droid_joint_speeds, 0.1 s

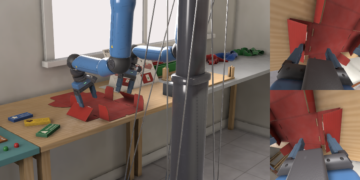R joints -4 -3 91 20 -88 3, 416 -116 77, 0 33 -94, 1 -94 -33, 80. L joints -1 -3 92 19 -88 1, 415 136 77, 0 -33 -94, 1 -94 33, 80. Torso joints 831. Base. Camera -1091 1334 675, 67 -69 -27, -71 -70 1

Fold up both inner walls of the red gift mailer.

[-0.07, 0.04, -0.31, 0.01, 0.28, -0.02, 0.15, -0.08, 0.05, -0.32, 0.00, 0.28, -0.02, 0.15, 0.001, 0.000, 0.000, 0.00]
